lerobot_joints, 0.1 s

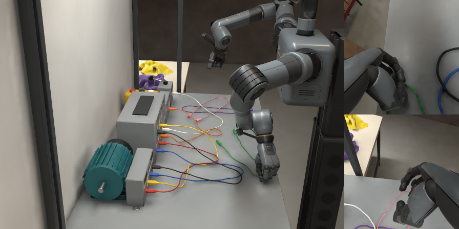R joints 95 118 -106 126 -113 83 -33, 405 -449 193, 37 4 -93, -33 -93 -17, 10, tips 17 28 108, 26 64 109, 6 44 75, -13 40 67. L joints 79 68 -128 138 -121 76 29, 190 268 2, 9 -11 -99, 41 -90 14, 0, tips 18 -37 107, 24 -51 109, 6 -45 66, -13 -42 58. Torso joints 726. Base. Camera 388 1640 847, 9 -91 -40, -99 -11 1
{"right_j1.pos": 94.5, "right_j2.pos": 117.7, "right_j3.pos": -106.0, "right_j4.pos": 125.6, "right_j5.pos": -113.1, "right_j6.pos": 83.0, "right_j7.pos": -33.4, "right_grip.pos": 10, "right_thumb_x.pos": 17.3, "right_thumb_y.pos": 27.9, "right_thumb_z.pos": 107.6, "right_index_x.pos": 25.6, "right_index_y.pos": 64.4, "right_index_z.pos": 108.5, "right_middle_x.pos": 5.6, "right_middle_y.pos": 43.9, "right_middle_z.pos": 75.1, "right_ring_x.pos": -13.1, "right_ring_y.pos": 40.2, "right_ring_z.pos": 66.6, "left_j1.pos": 78.6, "left_j2.pos": 67.6, "left_j3.pos": -127.9, "left_j4.pos": 137.6, "left_j5.pos": -120.7, "left_j6.pos": 75.8, "left_j7.pos": 28.7, "left_grip.pos": 0, "left_thumb_x.pos": 17.8, "left_thumb_y.pos": -37.3, "left_thumb_z.pos": 106.7, "left_index_x.pos": 24.3, "left_index_y.pos": -51.1, "left_index_z.pos": 108.7, "left_middle_x.pos": 5.6, "left_middle_y.pos": -44.8, "left_middle_z.pos": 65.7, "left_ring_x.pos": -13.5, "left_ring_y.pos": -42.2, "left_ring_z.pos": 58.4, "t1.pos": 726.0, "forward.pos": 0.0, "left.pos": 0.0, "turn_left.pos": 0.0}

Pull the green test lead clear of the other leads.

{"right_j1.pos": 93.1, "right_j2.pos": 107.8, "right_j3.pos": -105.3, "right_j4.pos": 128.5, "right_j5.pos": -111.1, "right_j6.pos": 88.7, "right_j7.pos": -16.1, "right_grip.pos": 10, "right_thumb_x.pos": 17.2, "right_thumb_y.pos": 27.9, "right_thumb_z.pos": 107.7, "right_index_x.pos": 25.7, "right_index_y.pos": 64.3, "right_index_z.pos": 108.5, "right_middle_x.pos": 5.6, "right_middle_y.pos": 43.3, "right_middle_z.pos": 74.9, "right_ring_x.pos": -13.4, "right_ring_y.pos": 40.8, "right_ring_z.pos": 65.8, "left_j1.pos": 78.6, "left_j2.pos": 67.4, "left_j3.pos": -127.6, "left_j4.pos": 137.5, "left_j5.pos": -120.3, "left_j6.pos": 75.9, "left_j7.pos": 28.6, "left_grip.pos": 11, "left_thumb_x.pos": 16.8, "left_thumb_y.pos": -27.3, "left_thumb_z.pos": 107.7, "left_index_x.pos": 25.3, "left_index_y.pos": -66.1, "left_index_z.pos": 108.7, "left_middle_x.pos": 5.6, "left_middle_y.pos": -44.8, "left_middle_z.pos": 71.7, "left_ring_x.pos": -13.5, "left_ring_y.pos": -39.2, "left_ring_z.pos": 65.4, "t1.pos": 726.0, "forward.pos": 0.1, "left.pos": 0.0, "turn_left.pos": 0.0}
